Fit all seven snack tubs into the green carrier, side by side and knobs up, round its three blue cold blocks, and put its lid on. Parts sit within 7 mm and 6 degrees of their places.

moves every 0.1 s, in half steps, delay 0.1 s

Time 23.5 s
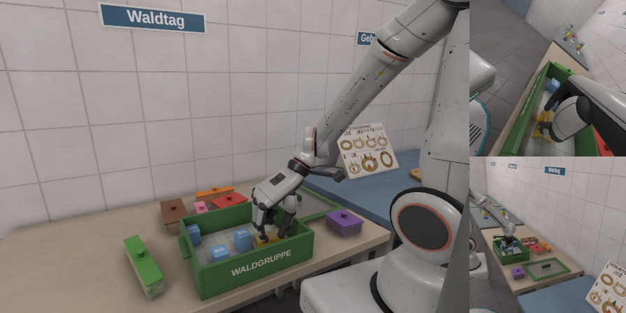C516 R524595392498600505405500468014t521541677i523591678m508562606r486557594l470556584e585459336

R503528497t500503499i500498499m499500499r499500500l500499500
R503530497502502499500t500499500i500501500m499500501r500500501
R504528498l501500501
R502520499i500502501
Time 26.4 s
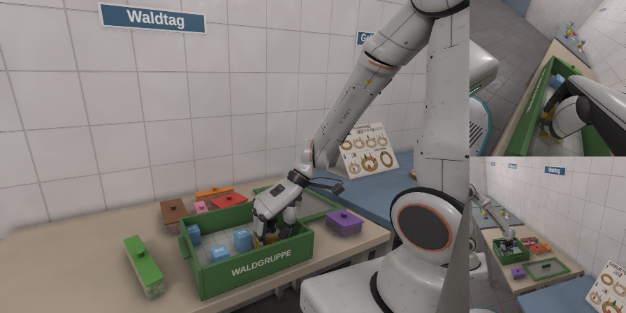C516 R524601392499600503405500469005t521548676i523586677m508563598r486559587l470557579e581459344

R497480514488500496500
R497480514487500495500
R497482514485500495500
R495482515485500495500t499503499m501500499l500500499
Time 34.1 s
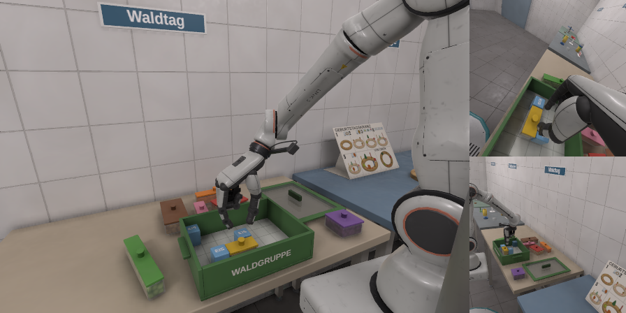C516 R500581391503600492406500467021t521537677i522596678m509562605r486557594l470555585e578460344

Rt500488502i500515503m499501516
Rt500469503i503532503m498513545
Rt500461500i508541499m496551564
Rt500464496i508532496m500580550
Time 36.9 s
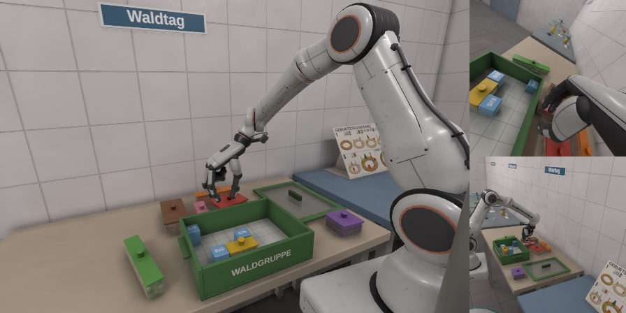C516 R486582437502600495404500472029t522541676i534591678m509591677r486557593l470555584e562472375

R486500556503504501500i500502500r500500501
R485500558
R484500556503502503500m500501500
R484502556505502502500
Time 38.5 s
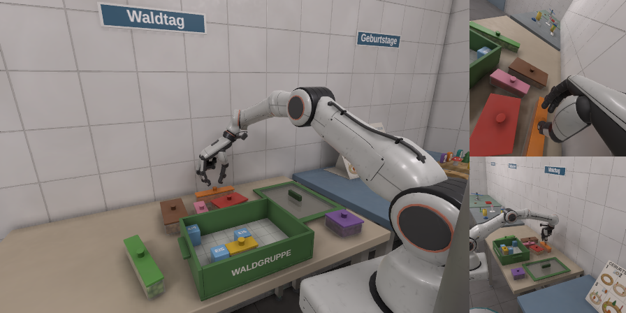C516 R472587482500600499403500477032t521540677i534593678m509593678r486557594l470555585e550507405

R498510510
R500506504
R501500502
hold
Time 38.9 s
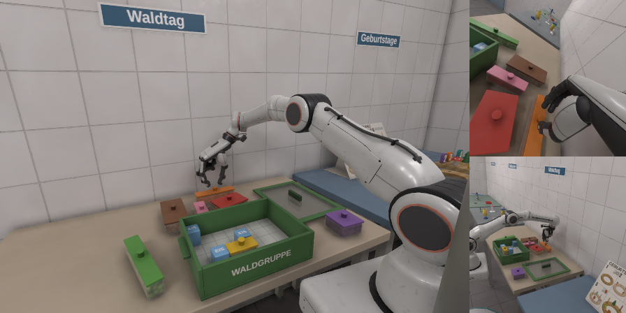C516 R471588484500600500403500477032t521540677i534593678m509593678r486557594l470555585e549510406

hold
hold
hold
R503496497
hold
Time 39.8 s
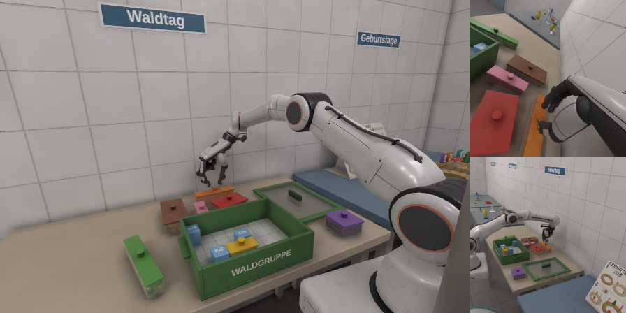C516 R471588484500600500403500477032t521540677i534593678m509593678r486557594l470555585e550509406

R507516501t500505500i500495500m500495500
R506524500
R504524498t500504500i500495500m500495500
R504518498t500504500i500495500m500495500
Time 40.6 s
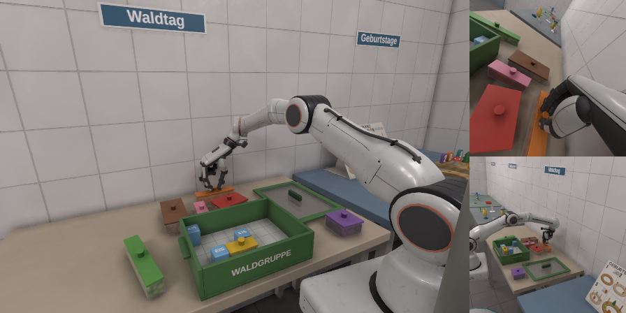C516 R472594484500600500403500477014t522547677i534582678m509583678r486557594l470555585e549511406

Rt500509497i499497498m500497498r500500499l500500499
Rt501519495i499495498m499494497r500500496l500500496
Rt502519495i499496498m499493497r500500496l501500496
Rt502515496i499494498r500500496l501501496
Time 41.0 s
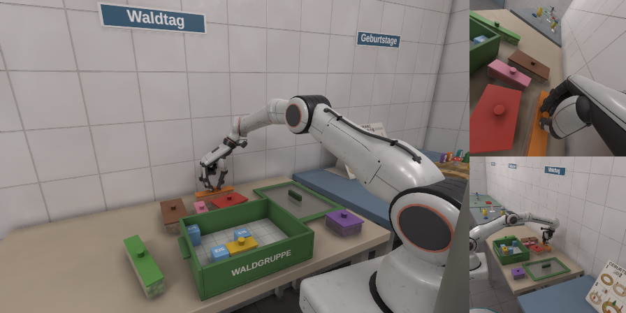C516 R472595484500600500403500477011t522550676i534582678m508583678r486557590l470556581e549511406

Ri498493497m500492497r500500496l501501496
R504496498i498492497r500500496
R503482497t501515495r500501496l500501497
R503464497500502500500r500501496l500501497
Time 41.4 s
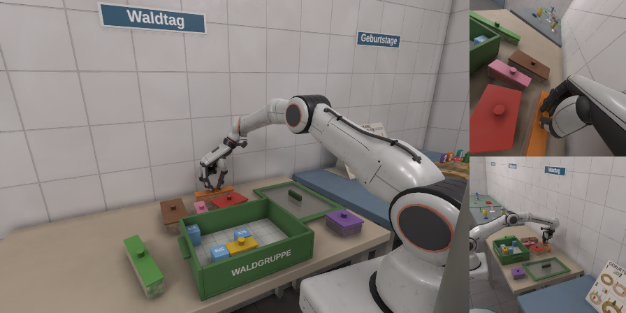C516 R472594484500600500403500477011t522550676i534581678m509583678r486557585l470557577e550510406

R502436490500504500500t501516495m500492496r500501496l500501497
R502418480500508500500t501518494i498491497m500490496r499501496l500501497
R501414461500516500500t501520493i498490496m499489495
R502424443500524500500r499502498l500501498
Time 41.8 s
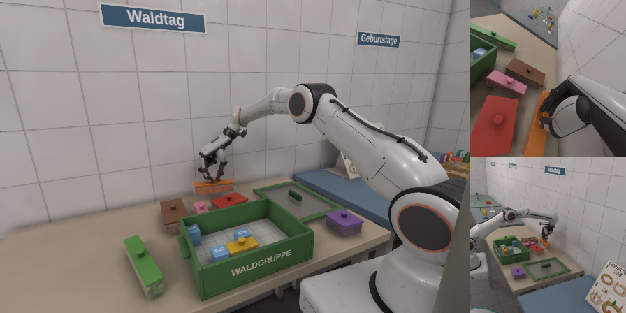C516 R472579480500600500401500484010t522550676i534581678m509582678r486558581l469558573e552498400

R503440429500530500500l500501499
R505456424500532500500r500502499
R504468416500534500500
R505478413500536500500
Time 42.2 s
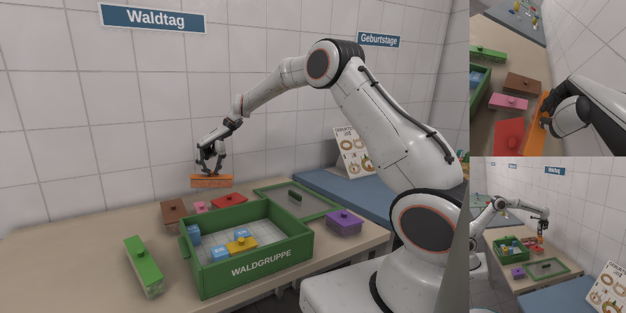C516 R473569464500600500400500508010t522550676i534581677m508582677r486560580l469559572e558477381

R505488413499536498500
R505494413499536498500
R504496412500536500500
R505496413500536500500
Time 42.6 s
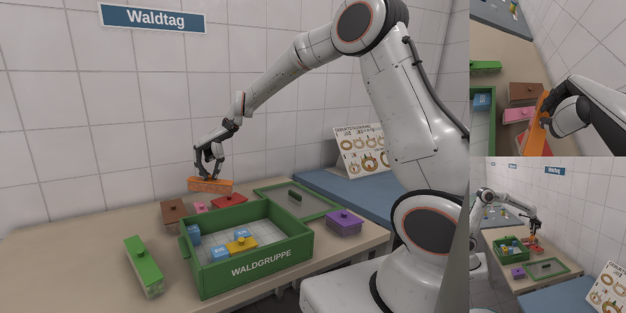C516 R473568445499600500407499536010t522550676i534581677m508582677r486560580l469559572e565466362

R504496420499534498500
R502496428499532498500
R503498434499530498500
R504498438499526498500
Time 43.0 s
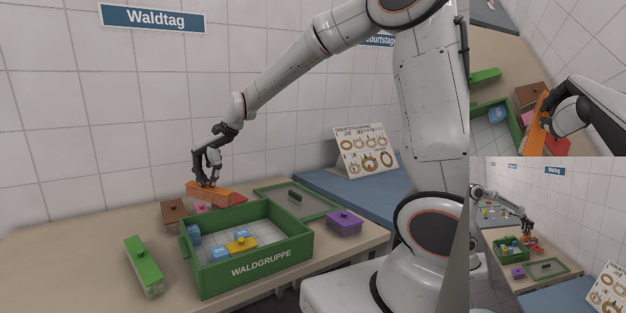C516 R474568429500600500418500558010t522550676i534581677m508582677r486560580l469559572e571461349

R503496440499524498500
R503496440499524498500
R502496443499526498500
R503498440500528500500
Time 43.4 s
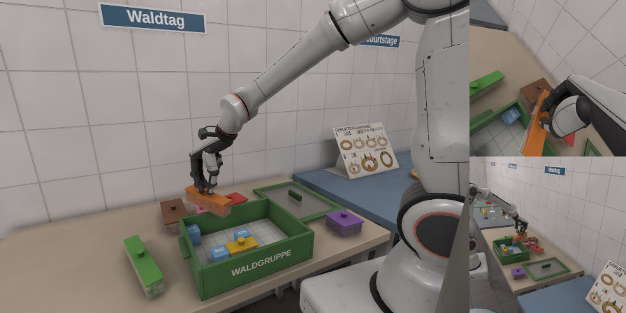C516 R474568416500600500430500572010t522550676i534581677m508582677r486560580l469559572e576460341

R504498436500528500500
R504498427499532498500
R504496420499536498500
R502496417499538498500
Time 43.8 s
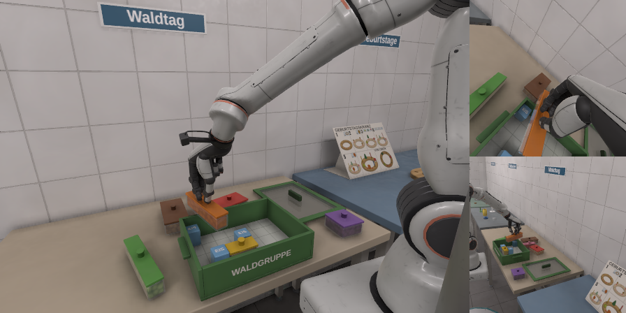C516 R474568401500600501449499586010t522550676i534581677m508582677r486560580l469559572e581459336

R503498419499536498500
R504498427499532498500
R505498439497528499500t500520493i498491497r500501499
R503498455497520499500
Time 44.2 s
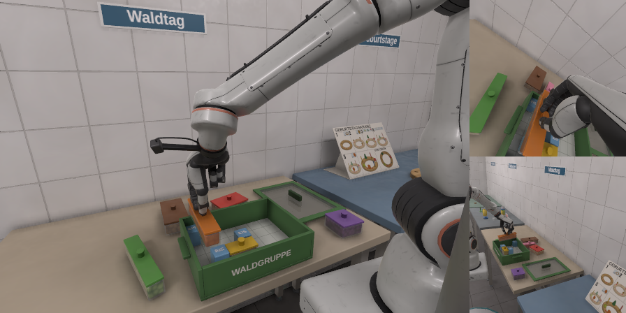C516 R475568385499600502472498596010t522550676i534581677m508582677r486561579l469559572e581459335

R503500471497514497500
R503500486
hold
hold
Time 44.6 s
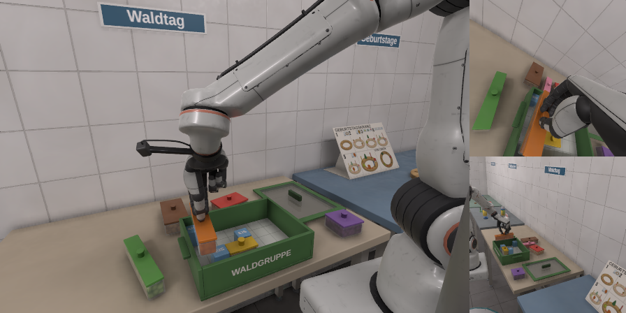C516 R475568381500600501478499597010t522550676i534581678m508582677r486561579l469559572e579459335

hold
R502498499
hold
R500500500
hold
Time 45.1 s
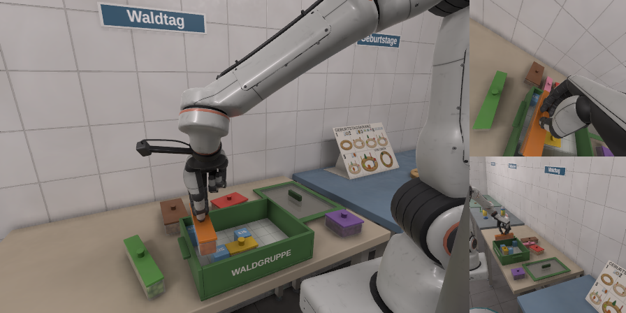C516 R475568381500600500477500597010t522550676i534581678m508582677r486561579l469559572e579459335

hold
hold
R502500499498498501500
R500502500497496499500t499520493
R498504501497494499500
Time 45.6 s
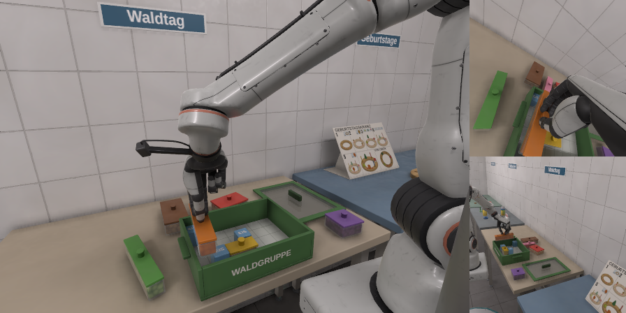C516 R474569381500600499476501597010t522550676i534581678m508582677r486561579l469559572e578459335

R498506501496492500500
R498506501495492498500
R498508501495492498500
R497514499496494500500
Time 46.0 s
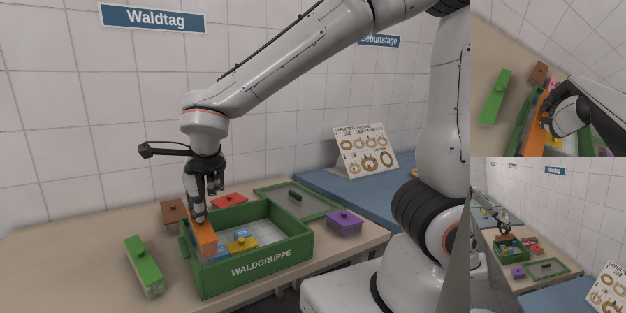C516 R473570381502600496471504596010t521550676i534581677m508582677r486561579l469559572e577459336

R501522497
R501528497500498500500
R500532496
R501532497
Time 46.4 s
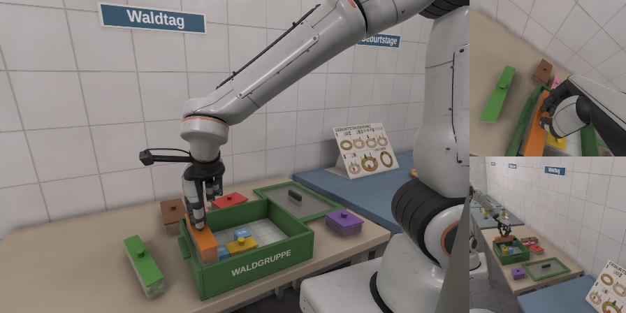C516 R473576380503600495468506595010t521550676i534581677m508582677r486561579l469559572e574459336

R504532498
R503532501
R502534499
R502536499
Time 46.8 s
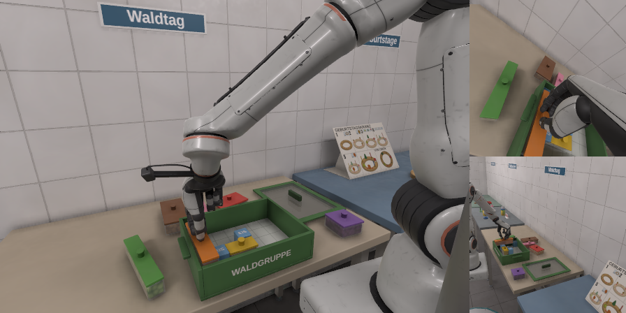C516 R473584380503600495468506595010t521550676i533581677m508582677r486561579l469559572e570460337

R502538499
R502534499
R502522499
R503510501
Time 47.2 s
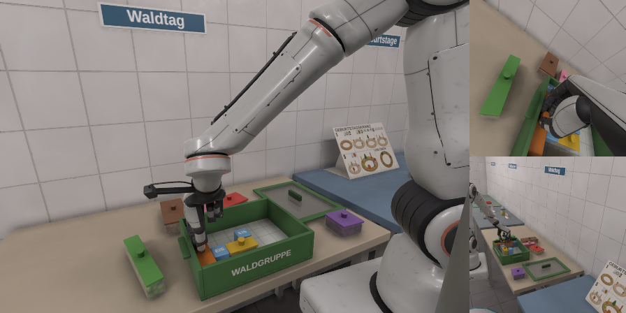C516 R473592380503600495468506595010t521550676i533581677m508582677r486561579l469559572e565461338

hold
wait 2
Rt500510497i499496498m500494497
R502498499t500499500i500499500m500499500
Ri500501500m500501500
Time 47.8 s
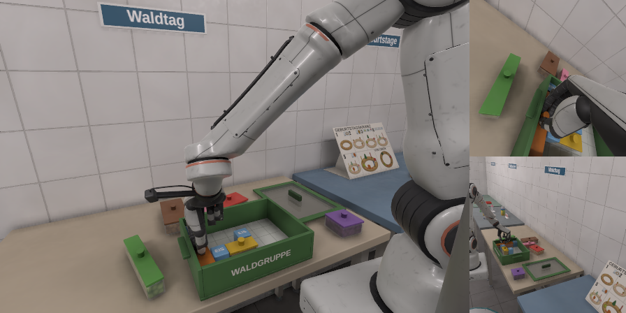C516 R473593380503600495468506595011t521550676i533581677m508582677r486561579l469559572e565461338

Rt500499500i500502500m500502500
R502496499t500499500i500503500m500502500
R502492499t500498500i500503500m500503500
R503480501t500492500i500510500m500509500r500498505l501498504
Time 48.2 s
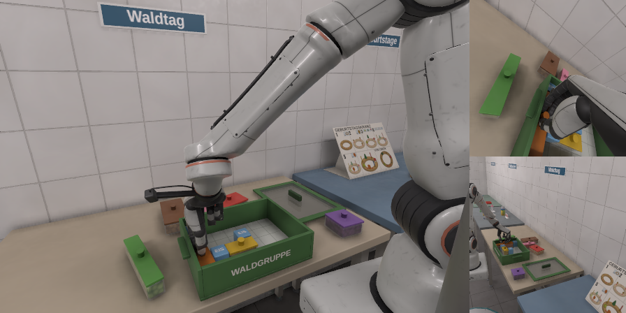C516 R473592380503600495468506595016t521547676i534584678m508585678r486561579l469559572e565461338

R500468504t500493500l500498504
R492456516500502500500m501505500r500498510l501497508
R480452534500504500500r500498507l500499505
R465464562501506502500r499500505l500500504
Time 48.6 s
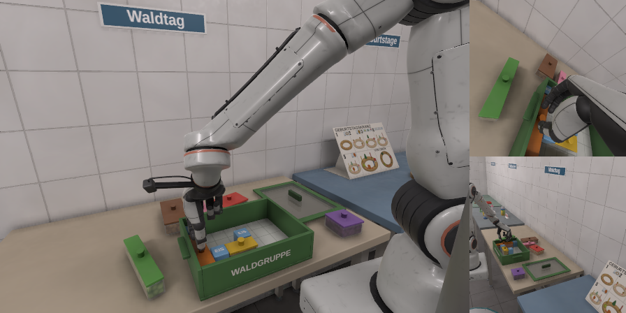C516 R471585382503600495469505595031t521540676i534593678m509593678r486558588l469556579e568461338

R454480582503508501500r500500503l501500502
R449492591503510501500r500500503l501500502
R448496593503510501500l501500502
R448498593503508503500r500499502l500500502
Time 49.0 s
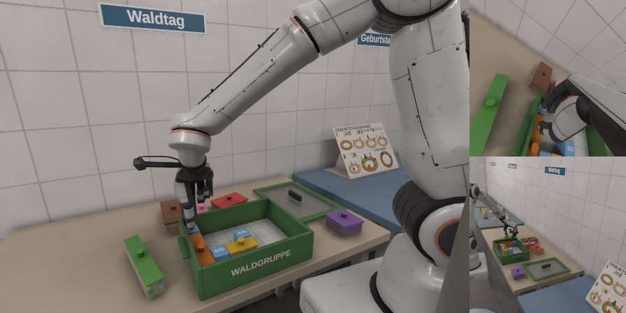C516 R461581400502600495475505597032t521540676i534593678m509593678r486558592l470556582e556464344

R447500591505508502500l500499502
R449500591505510502500
R447502591505510502500
R447506591506510504500
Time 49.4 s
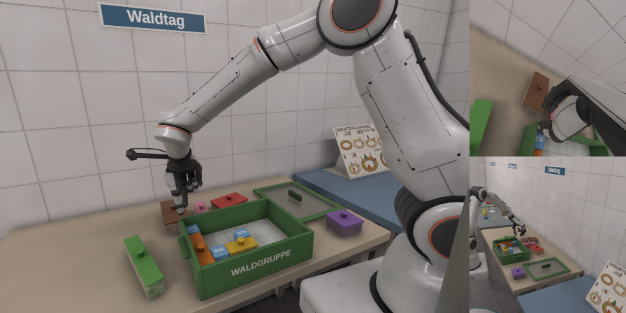C516 R449581420502600497482504598032t521540676i534593678m509593678r486557594l469555585e543472354

R451510590506510504500
R455518579505508502500
R462524566505506502500
R476526540
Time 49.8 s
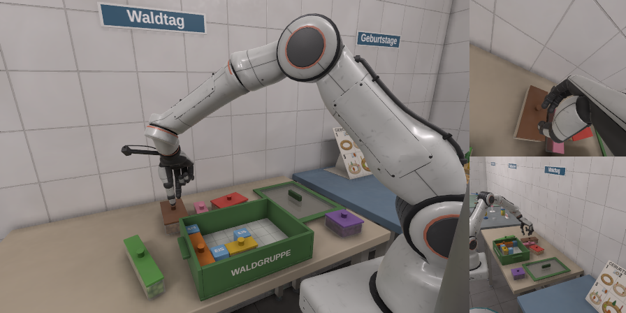C516 R438584438501600498488502599032t521540676i534593678m509593678r486557594l469555585e531483363

R491524519503502503500
R500514504
hold
hold
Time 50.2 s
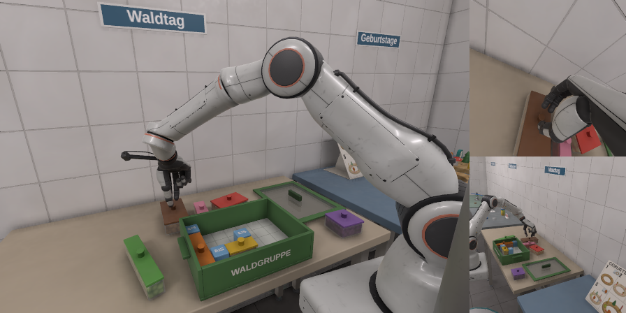C516 R436588442500600500489500599032t521540676i534593678m509593678r486557594l469555585e529486364

hold
R502498499
R502496499
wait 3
R504506500t500504500i500497500m500495500
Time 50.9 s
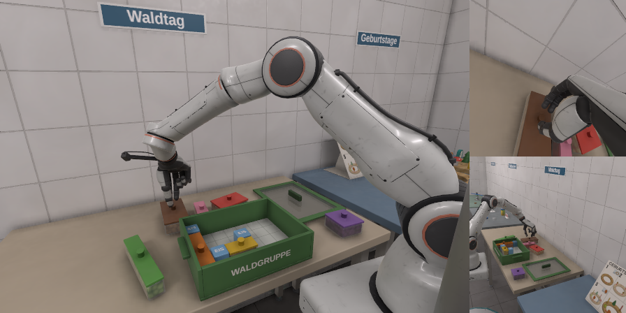C516 R436588442500600500489500599032t521540676i534593678m509593678r486557594l469555585e529486364

R505518502
R504526500t500504500i500497500m500495500
R502524499t500504500i500496500m500495500
R502516499m500495500
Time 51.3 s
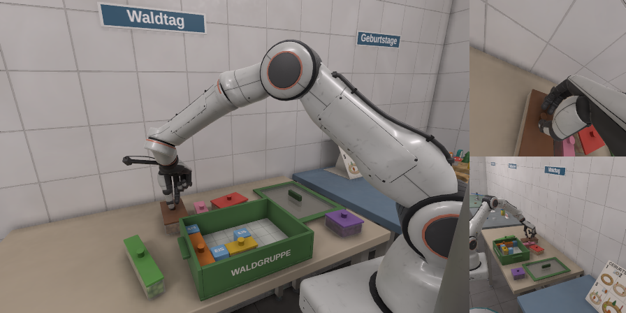C516 R436593442500600500489500599022t521545676i534589678m509586678r486557594l469555585e528487365

R502508499t500504500i500496500m500495500
Rt500504500i500496500m500495500
Rt500499500i500496500m500500499
Ri500496501m500501500
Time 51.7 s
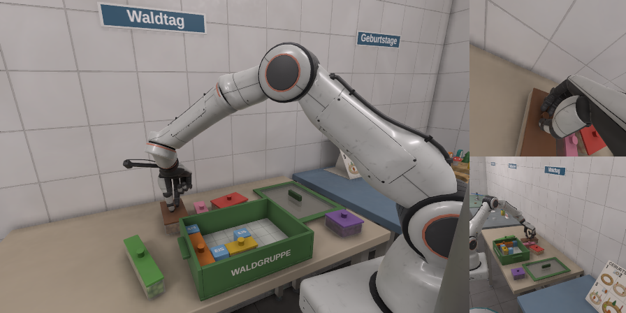C516 R436594443500600500489500599015t521547677i534584678m509583678r486557594l469555585e528488365

Ri500496501
R504498498i500495500
Ri500493499
Rt500504499i499496499m500497499
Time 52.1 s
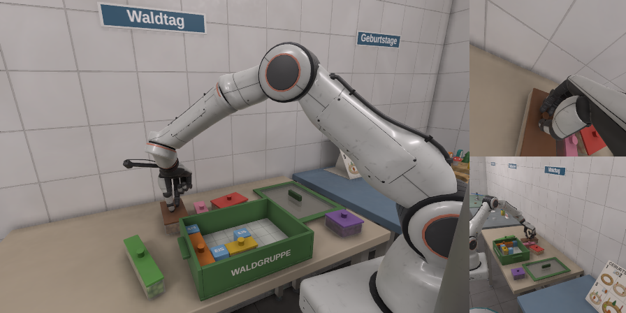C516 R436594443500600500489500599015t521545677i534579679m509584678r486557594l469555585e528488365

Rt501513497i498494498m499494498r500501497l501501497
Rt501512497r500500496l501501496
Rt501512497i499495498m500496498r500500496
Rt501513496i499493497m500495497r500500496l501501496
